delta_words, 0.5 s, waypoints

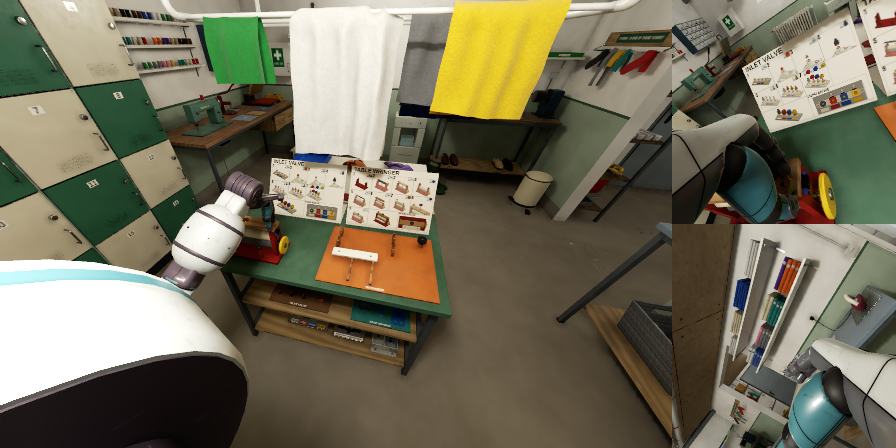R 648 339 -164, 25 -15 96, 97 -3 -25, 119, tips 21 -14 152, 30 130 154, 6 130 155. L -263 556 694, 1 100 0, 15 -1 -99, 27, tips 22 -34 154, 30 -81 155, 6 -81 155. Base. Head 37 39. Camera 750, 0 63 78, 100 0 0

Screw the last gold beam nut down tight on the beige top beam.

R up 1 tipaway 0t500500500 L right 1 down 3 away 1 ccw 4 tipleft 1 close 24t501482495i500511497m500506499 B500500500 E499500
